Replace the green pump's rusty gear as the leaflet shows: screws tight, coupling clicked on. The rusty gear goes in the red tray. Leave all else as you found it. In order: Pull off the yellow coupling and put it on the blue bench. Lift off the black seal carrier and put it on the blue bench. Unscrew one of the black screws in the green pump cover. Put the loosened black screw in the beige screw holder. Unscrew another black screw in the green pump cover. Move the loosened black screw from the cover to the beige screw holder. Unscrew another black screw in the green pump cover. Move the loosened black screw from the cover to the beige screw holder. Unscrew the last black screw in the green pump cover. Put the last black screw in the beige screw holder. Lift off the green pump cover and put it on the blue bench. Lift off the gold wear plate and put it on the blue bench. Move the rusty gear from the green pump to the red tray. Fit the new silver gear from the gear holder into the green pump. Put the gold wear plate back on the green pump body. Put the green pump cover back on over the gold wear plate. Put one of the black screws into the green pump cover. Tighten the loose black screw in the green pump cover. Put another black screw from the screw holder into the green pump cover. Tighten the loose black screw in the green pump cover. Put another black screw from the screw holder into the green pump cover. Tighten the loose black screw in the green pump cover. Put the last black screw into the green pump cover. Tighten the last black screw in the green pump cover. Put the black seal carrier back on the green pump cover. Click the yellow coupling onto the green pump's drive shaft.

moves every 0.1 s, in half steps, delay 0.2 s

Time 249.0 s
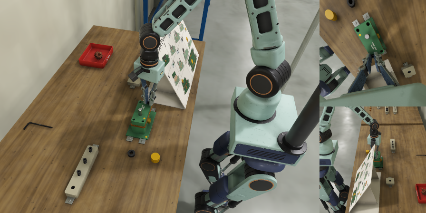C546 R498679434500600500410500544012e561547434

R502500501500536500500
R502500501500578500500
R503500499500600500500
R503500499498604499500
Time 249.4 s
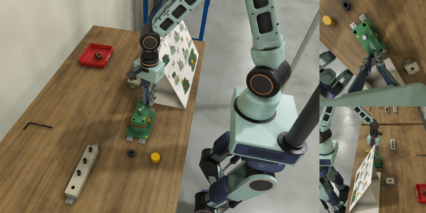C546 R498679434500600500426500567012e561547432

R503500499498604499500
R503500499500604500500
R503500499500604500500
R503500499498602499500
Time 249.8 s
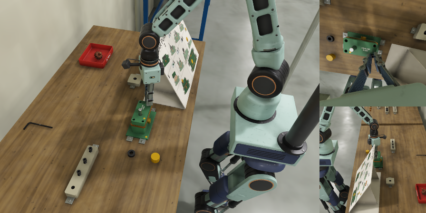C546 R498678434499600500507500600011e560546427

R503500499498604499500
R503500499498602499500
R503500499498602499500
R503500499500604500500e496498488
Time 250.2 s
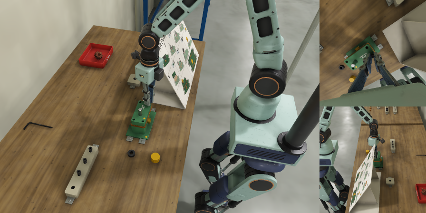C546 R498678434499600500576501565011e559546423

R503500499500604500500
R503500499498606499500
R503500499498604499500
R503500499498602499500
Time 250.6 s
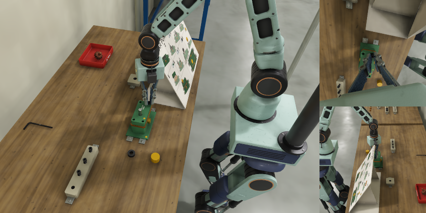C546 R498678434500600500600500491011e558545420

R503500499500602500500
R503500499500604500500
R503500499498604499500
R503502499498602499500
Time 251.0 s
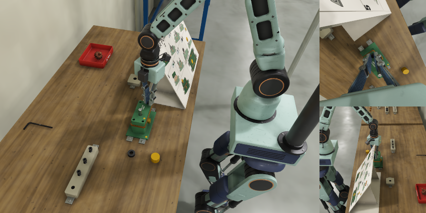C546 R498678434499600500571501429011e558545416

R503502499501570498500
R502500501501528498500
hold
hold
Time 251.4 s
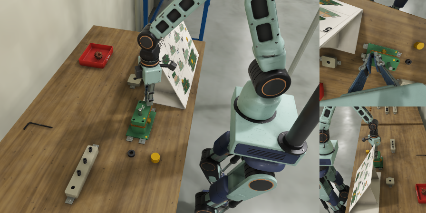C546 R498678434500600500527500404011e557546413

R502500501500498500510
R502500501500498500508
hold
R498502499
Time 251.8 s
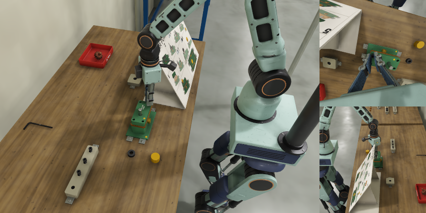C546 R499678434500600500527500404019e557546413

R498502499500484500500
R500500500500442500500
R500498500500408500500
R500500500500398500500
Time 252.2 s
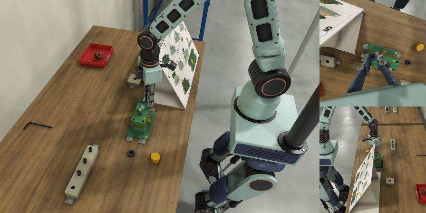C546 R499679434500600500554500416019e557546414

R500500500500396500500
R500500500500396500500
R498500499500396500500
R498500499502396501500
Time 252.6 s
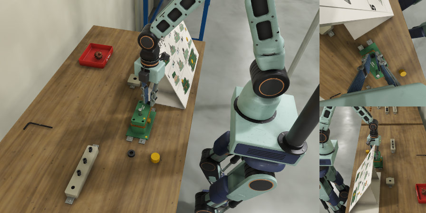C546 R499679434500600500598500479019e558545418

R500500500502396501500e507500523
R502500501500396500500
R500500500501398498500
R498500499501398498500
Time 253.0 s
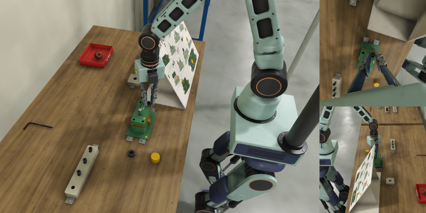C546 R499679434500600500583500555019e559545422

R500500500500396500500
R502500501500396500500
R500500500500394500500
R498500499500396500500
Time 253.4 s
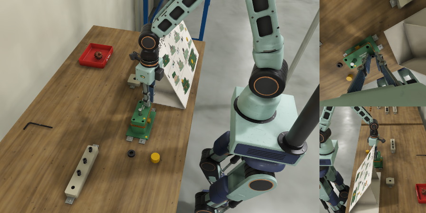C546 R499679434500600500519500598019e560546426

R500500500500396500500
R500500500500394500500
R500500500502396501500
R500500500502398501500
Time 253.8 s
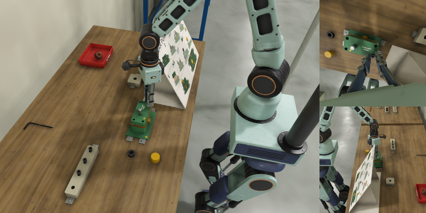C546 R498679434500600500450500587019e560546430

R501500498500412500500
R500500500500454500500
R500500500500486500500
hold
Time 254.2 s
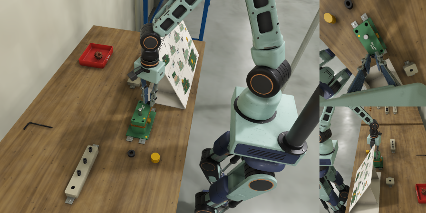C546 R498679434500600500410500544019e561547434

R500500500
R499500502500502500481
hold
hold
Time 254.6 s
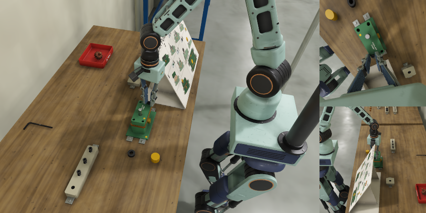C546 R498679434500600500410500544015e561547434

hold
hold
hold
R501500498500516500500
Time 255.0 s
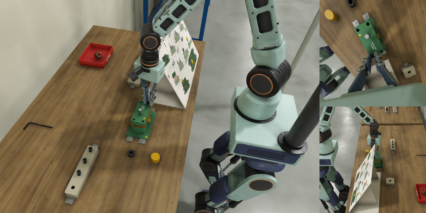C546 R498679434500600500410500544012e561547434

R501500498500560500500
R501500498498596499500
R500500500498606499500
R501500498498610499500e496498484
